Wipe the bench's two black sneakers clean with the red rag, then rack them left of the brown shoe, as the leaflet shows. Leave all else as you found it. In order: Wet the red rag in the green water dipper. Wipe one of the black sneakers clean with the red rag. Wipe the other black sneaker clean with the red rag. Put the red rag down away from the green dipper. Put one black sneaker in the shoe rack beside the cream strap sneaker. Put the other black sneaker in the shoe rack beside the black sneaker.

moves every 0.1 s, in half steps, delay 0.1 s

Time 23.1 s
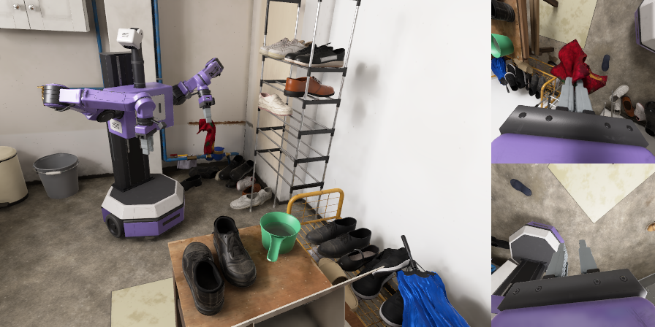C525 R401636553500600501480501402025e318578547 L458618617517591461463542583007e458565722

L405458427459510536500
L428466445467508530500
L457480466481504518500
L480490485490502510500
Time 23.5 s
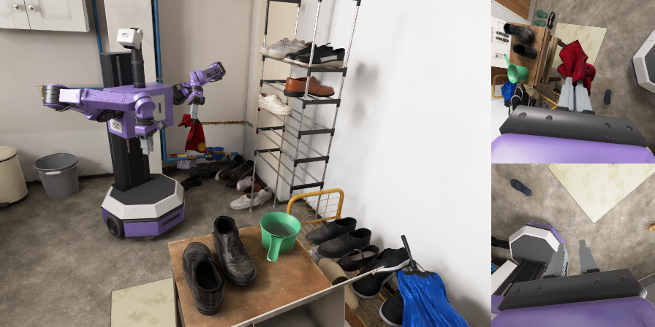C525 R401636553500600501480501402025e318578547 L441611604495580440457552574007e462569719

hold
hold
L502500499498500501500
hold
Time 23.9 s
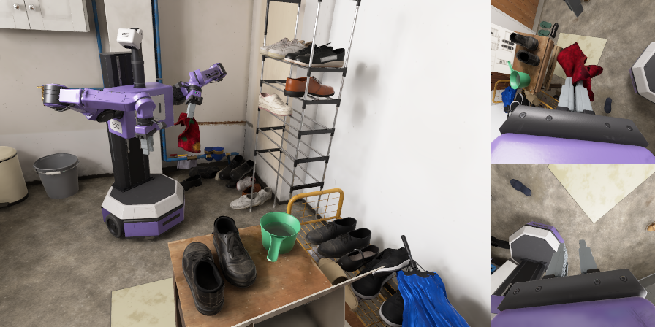C525 R401636553500600501480501402025e318578547 L439610602492577437456554572007e462570718

hold
L500498500
hold
hold
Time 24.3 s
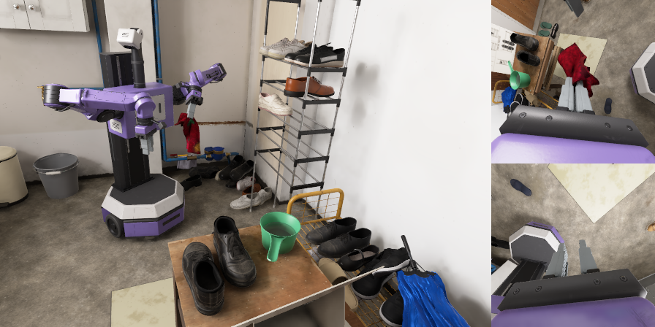C525 R401636553500600501480501402025e318578547 L439610602491577437455554572007e462571718

hold
hold
hold
hold
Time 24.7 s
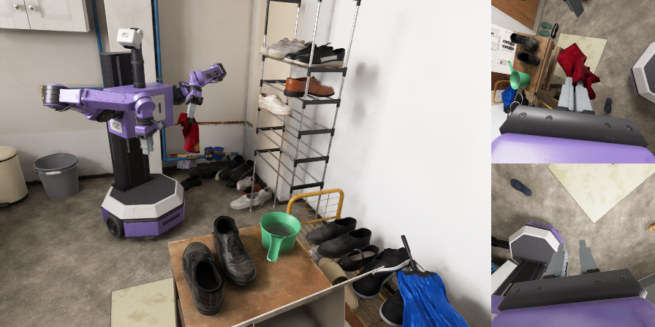C525 R401636553500600501480501402025e318578547 L439610602491577437455554572007e462570718

hold
hold
hold
hold
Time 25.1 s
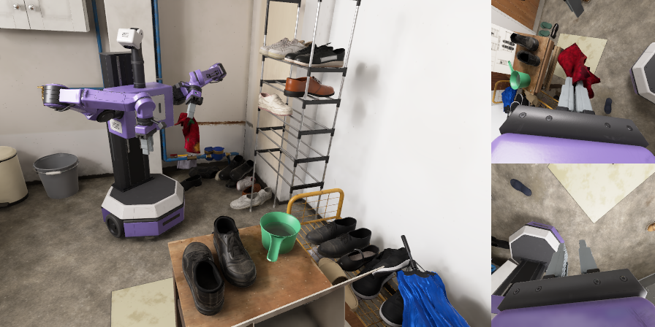C525 R401636553500600501480501402025e318578547 L439610602491577437455554572007e462570718

hold
hold
hold
hold
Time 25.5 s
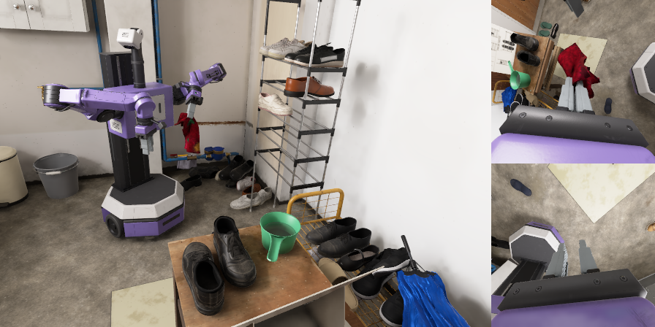C525 R401636553500600501480501402025e318578547 L439610602491577437455554572007e462570718

hold
hold
hold
hold
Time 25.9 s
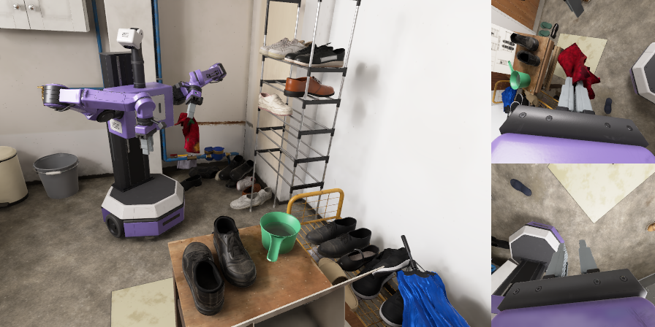C525 R401636553500600501480501402025e318578547 L439610602491577437455554572007e462570718

hold
hold
hold
hold
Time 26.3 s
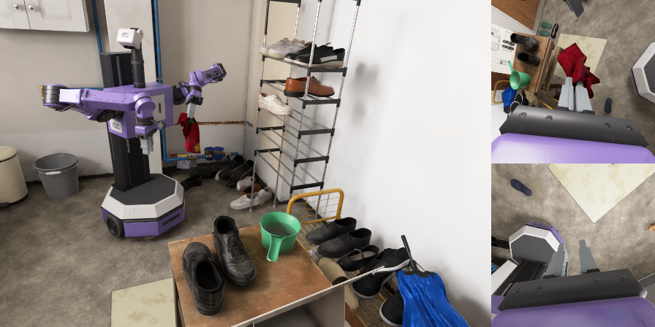C525 R401636553500600501480501402025e318578547 L439610602491577437455554572007e462570718

hold
hold
hold
hold
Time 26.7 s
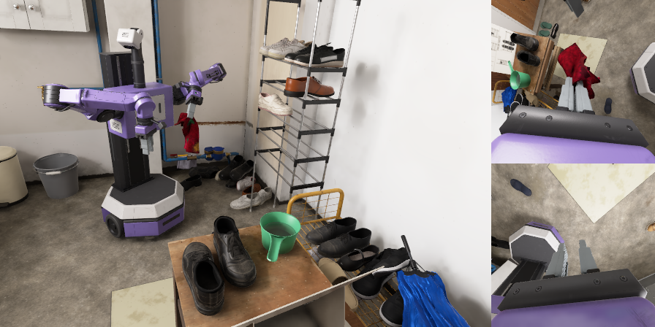C525 R401636553500600501480501402025e318578547 L439610602491577437455554572007e462570718

hold
hold
hold
hold
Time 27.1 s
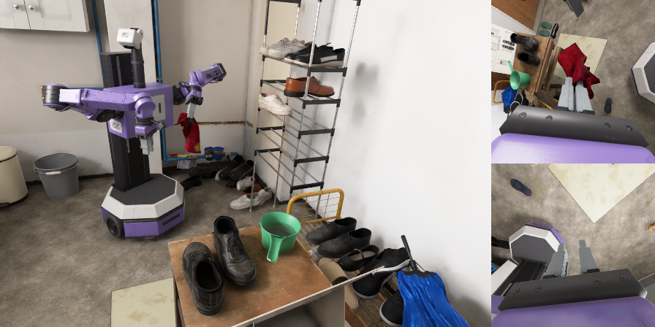C525 R401636553500600501480501402025e318578547 L439610602491577437455554572007e462570718

hold
hold
hold
B502500497
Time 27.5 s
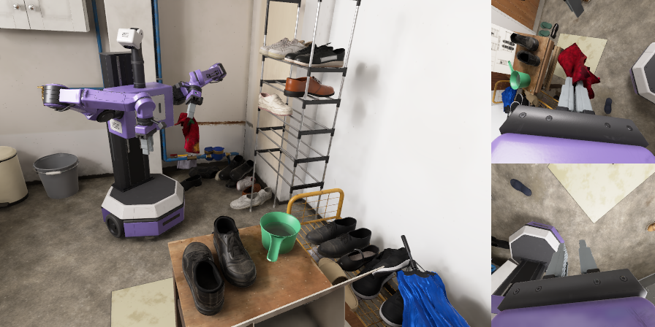C525 R401636553500600501480501402025e318578547 L439610602491577437455554572007e462570718

B506500489
B511500478
B517499466
R499502498 B523499456
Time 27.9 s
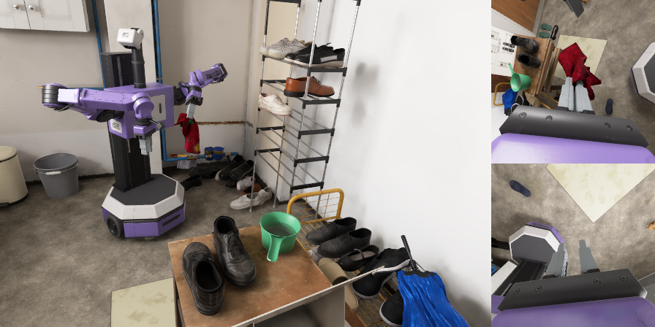C525 R400636551500600501477501403025e316578547 L439610599490577437457554573007e465570714

L499500498 B528499447
R499502498 B533498440
L499500498 B537498431
R497500499 B540497425
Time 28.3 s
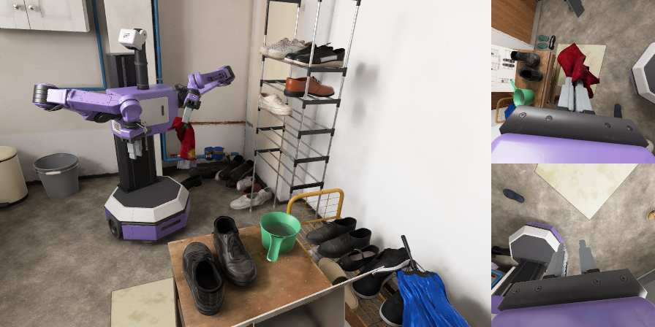C525 R390636539500600501464501407025e307578546 L436610580481577439468554578007e478570691

B542497420
L497500499 B544496415
L497500499 B545496414
R499500498 B546496414
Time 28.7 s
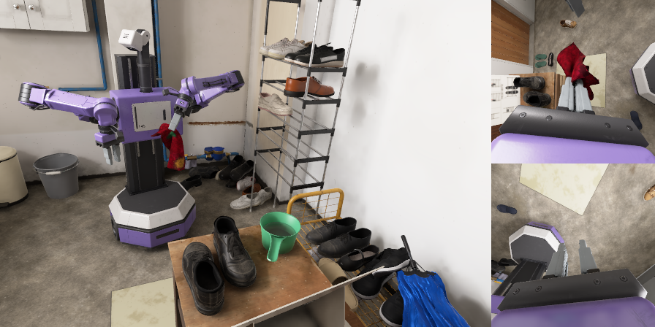C525 R372636522501600501444501417025e292578548 L426610552468577444485554583007e492570651

B546496416
B545496417
B543497419
B540497425
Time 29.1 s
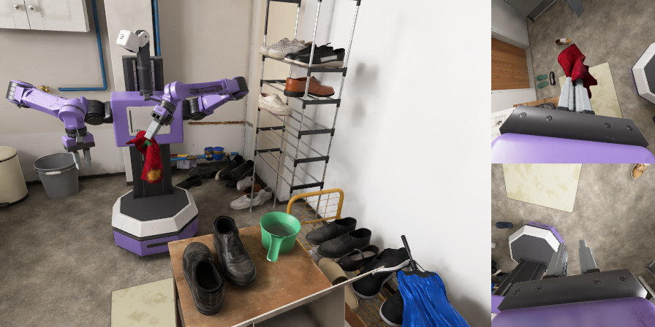C525 R349636509501600501426501433025e277578553 L408610525456577454506554584007e496570606

B537497430
B533498437
B529498447
R503500501 B524498456
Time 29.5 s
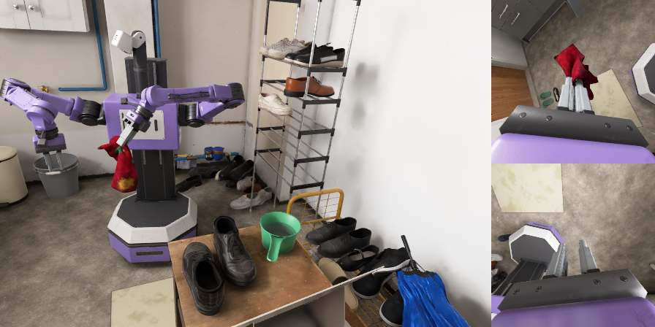C525 R328636502501600501414501449025e266578560 L389610507447577464522554581006e491570568

L503498501 B519499464
B513499476
B507499487
R503498501 L504500502 B503499496
